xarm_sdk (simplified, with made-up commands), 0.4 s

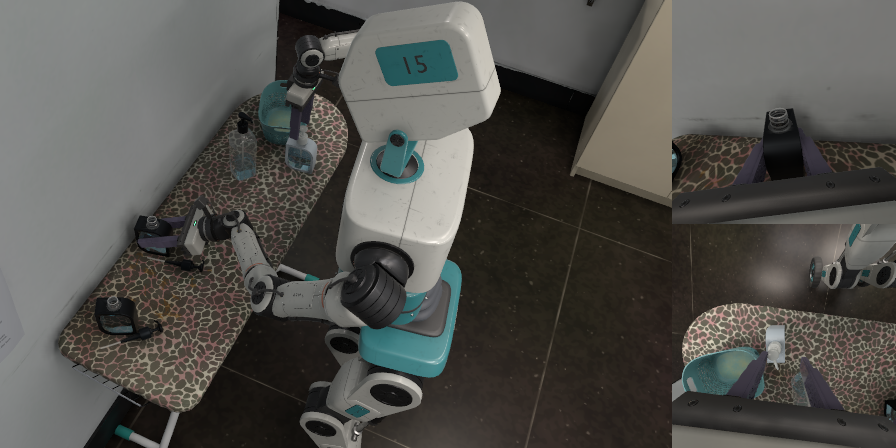R 361 -434 875, 4 -1 -100, 16 99 0, 60. L 645 -47 752, 91 9 -41, 10 -99 0, 45. Base. Camera 48 920 2207, 8 -62 -78, -96 -25 10
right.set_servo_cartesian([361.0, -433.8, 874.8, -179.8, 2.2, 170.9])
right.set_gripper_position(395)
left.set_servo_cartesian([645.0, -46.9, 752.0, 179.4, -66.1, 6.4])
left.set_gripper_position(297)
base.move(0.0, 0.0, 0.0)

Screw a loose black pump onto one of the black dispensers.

right.set_servo_cartesian([380.5, -374.0, 865.9, -176.9, 9.2, 199.6])
left.set_servo_cartesian([644.7, -47.0, 751.9, 179.4, -66.1, 6.4])
left.set_gripper_position(258)
